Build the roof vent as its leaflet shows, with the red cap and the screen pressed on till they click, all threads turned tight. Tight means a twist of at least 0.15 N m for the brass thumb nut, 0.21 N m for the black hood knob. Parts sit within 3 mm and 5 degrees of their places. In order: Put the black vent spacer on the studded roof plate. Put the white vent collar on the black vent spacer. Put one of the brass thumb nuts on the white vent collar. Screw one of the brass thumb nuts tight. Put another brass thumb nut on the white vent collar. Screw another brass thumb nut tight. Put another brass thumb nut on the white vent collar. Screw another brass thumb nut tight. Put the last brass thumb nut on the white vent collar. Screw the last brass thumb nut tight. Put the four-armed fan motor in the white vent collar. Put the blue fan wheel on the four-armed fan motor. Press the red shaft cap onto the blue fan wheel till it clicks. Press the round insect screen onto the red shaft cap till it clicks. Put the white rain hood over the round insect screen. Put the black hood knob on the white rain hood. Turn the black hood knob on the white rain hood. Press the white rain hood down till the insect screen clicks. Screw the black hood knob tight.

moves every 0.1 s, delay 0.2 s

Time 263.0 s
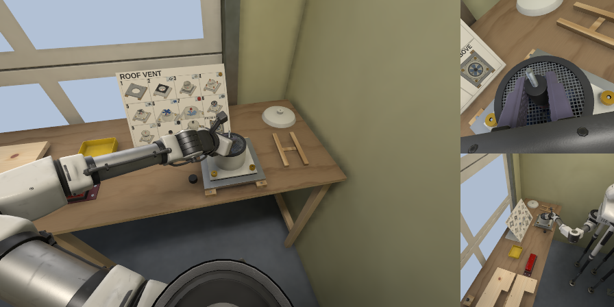C547 R499616375545555570584501445023e413558271

R499499499
hold
hold
R499499500500500501516
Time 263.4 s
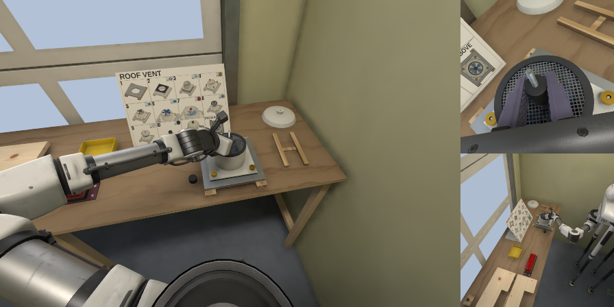C547 R499616374544556570584501446022e413557271

hold
hold
hold
hold
hold
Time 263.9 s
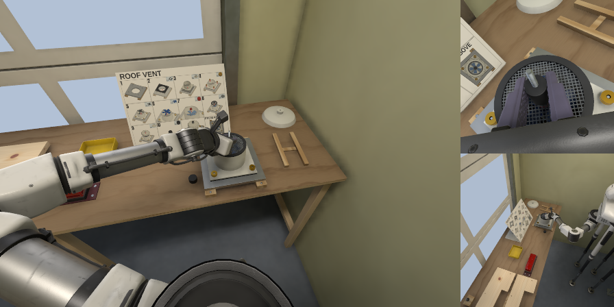C547 R499616375544556570584501446031e413556271

hold
hold
R500497499
R500482500
R501464502e509465495
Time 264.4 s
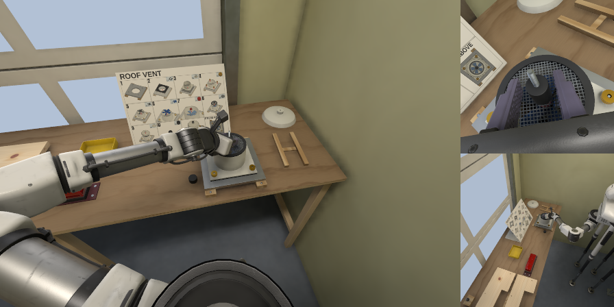C547 R499616375544557570584501446039e414556271

R507455509500498500500e509474501
R515460518500496500522e506497515
R526483530499495500500e509517538
R534506541499494500500
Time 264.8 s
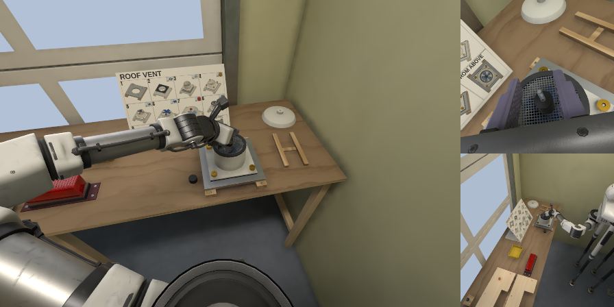C547 R500601377542557571585501448039e417546273

R539518546500493500500
R539520546500492500500
R538520545500492500500
R538520545501492500500
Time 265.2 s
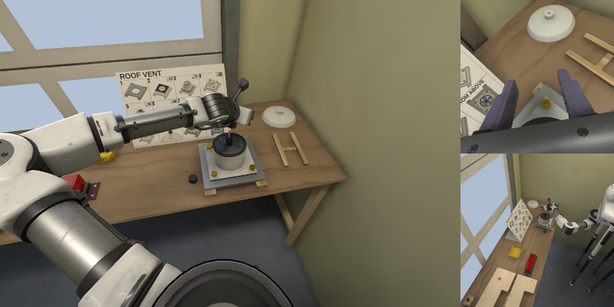C547 R515603394536558573590501456060e427557297

R538521546501492500500
R538521546500491500500
R538521546500491500500
R539520545501492500500
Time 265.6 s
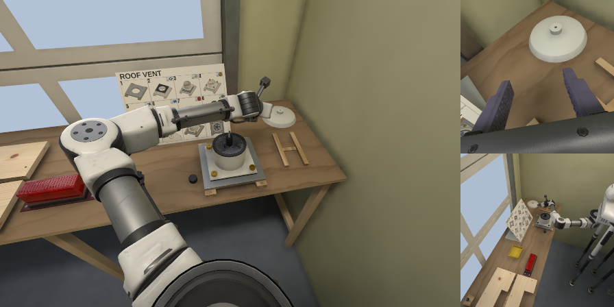C547 R531611413527558577594500466061e446567317

R539520545501493500500
R538520545500493500500
R535519543500494500500
R532516538501495500500
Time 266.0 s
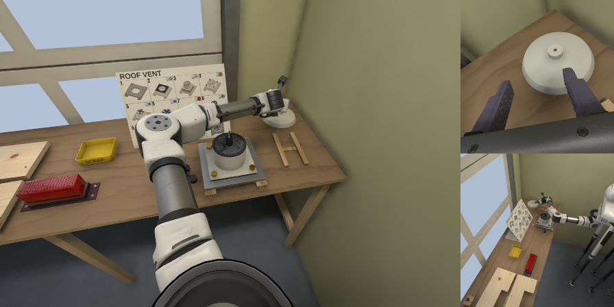C547 R547619433519558579597500477061e471575330

R523512527
R514507516
R505502508
R501501503
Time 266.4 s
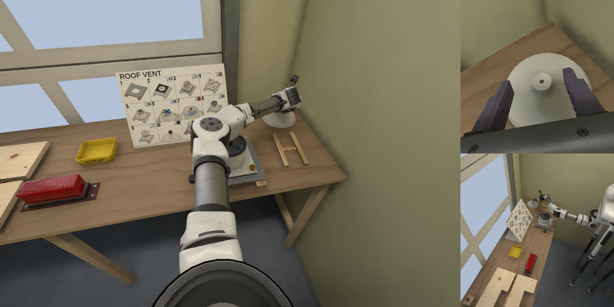C547 R559625447514558580599500483061e491580334

hold
hold
R499511506
R499521511
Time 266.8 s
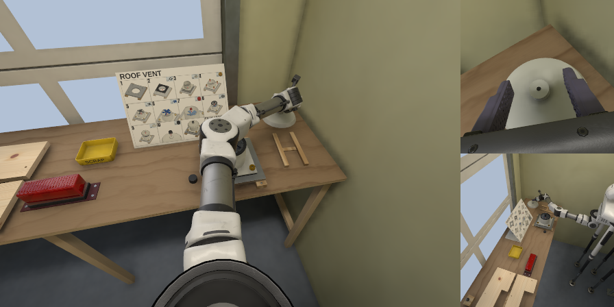C547 R559626448514558580599500483061e492580334

R499527512
R499525511
R499521507
R500516503
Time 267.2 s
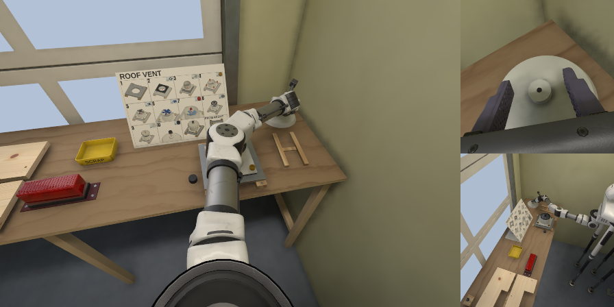C547 R559634452514558580599500483061e498586333

R500509501
hold
hold
R500500499500500500460
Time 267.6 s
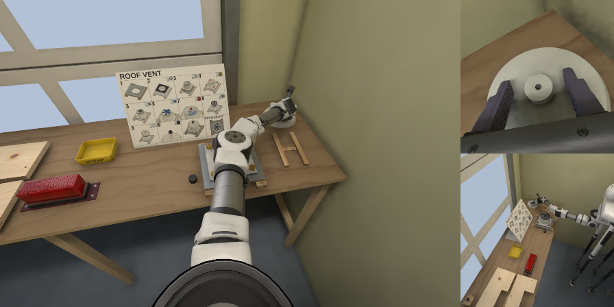C547 R559640453514558580599500483061e500589333

R500500500500500500460
R500500500500500500460
hold
R500500500500500500460
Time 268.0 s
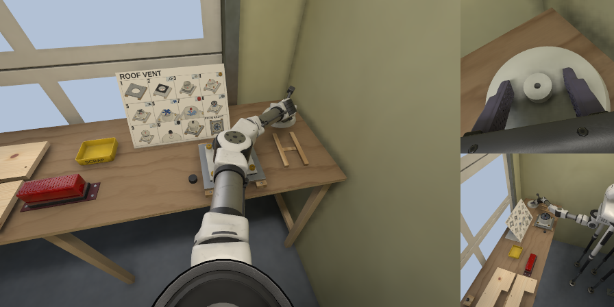C547 R559640453514558580599500483061e500589333

R499500500500500500460
R500500500500500500471
hold
hold
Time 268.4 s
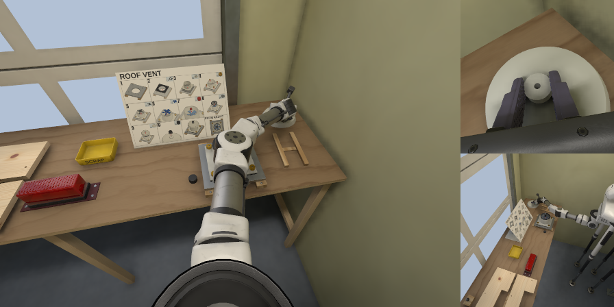C547 R559640453514558580599500483029e500589333

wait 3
R499483496500499500500e491486502
R497467489500498500500
R492462474500496500500
R489469459500495500500
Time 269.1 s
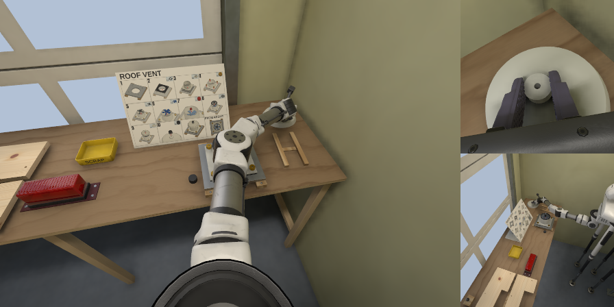C547 R559635452513557581599500484029e496584333

R486474450500494500500
R486477446499494500500
R486478445499493500500e466479492
R486477445500493500500
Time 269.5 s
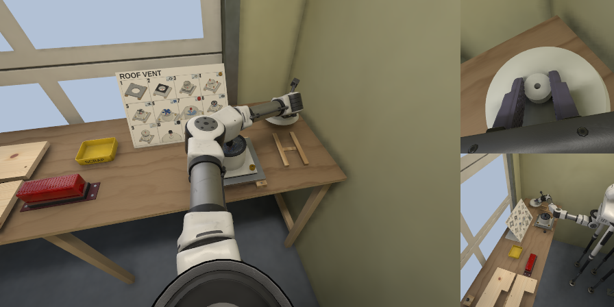C547 R554622434507557582600500491029e477575332

R485477445500492500500
R485478445499492500500
R485478445499492500500
R486477445499492500500e484480491
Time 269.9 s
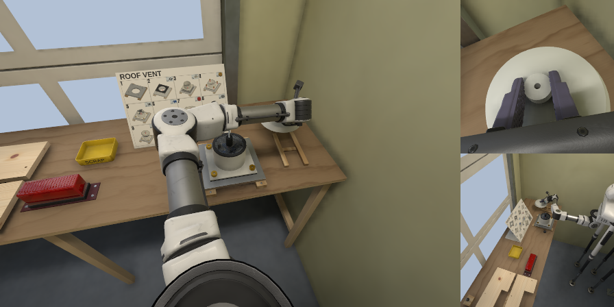C547 R548613411499557582600499501029e465568328

R486477445500493500500e487479491
R486477445500493501500
R485478445499493500500
R486477446499493500500
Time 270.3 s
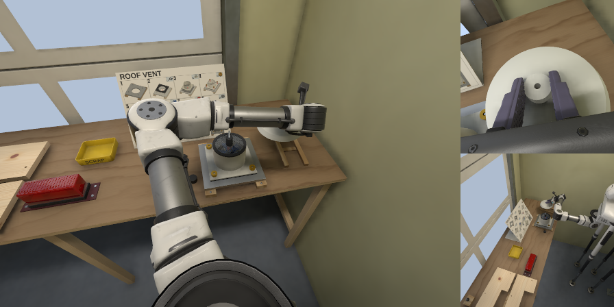C547 R542604388491557581599499511029e459560324

R487479449500494500500
R489481454500495501500e498480494
R492487467e499474492
R495492481e499479493
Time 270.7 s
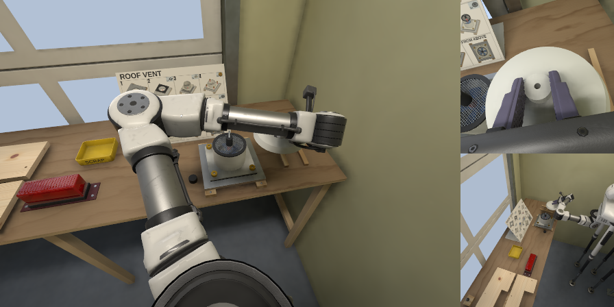C547 R537595365484557580598499520029e456554321

R498496492e499489496
R499498497
hold
hold
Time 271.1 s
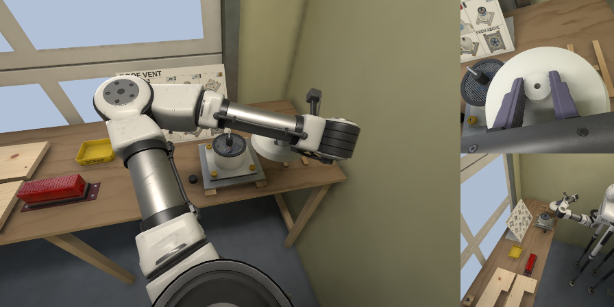C547 R535592358482558580598500522029e456548319

hold
R487500506
R473501511
R462501515500500499500
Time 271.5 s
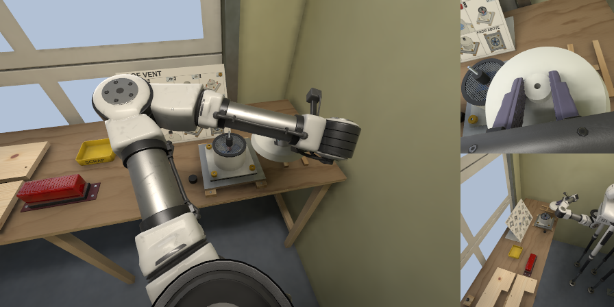C547 R533592359482558580598500522029e454548318

R459500516
R458500517
R459500517501500500500
R459501517
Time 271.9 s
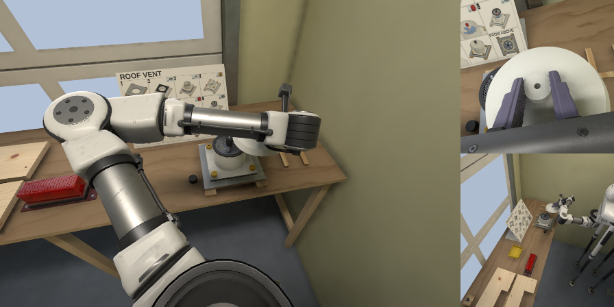C547 R516592365483558580598500522029e437551306

R460502516e472504468
R467507513e479506475
R477513510
R488517505
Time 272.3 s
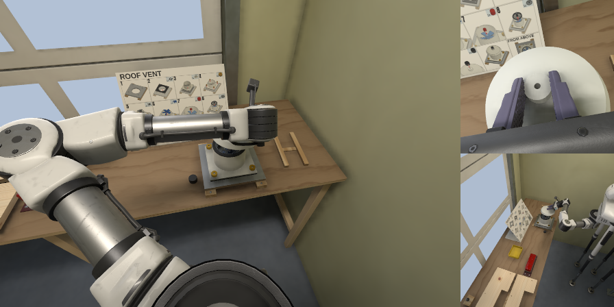C547 R500593372483557580598499522029e426554294

R495517502
R499511500
hold
hold
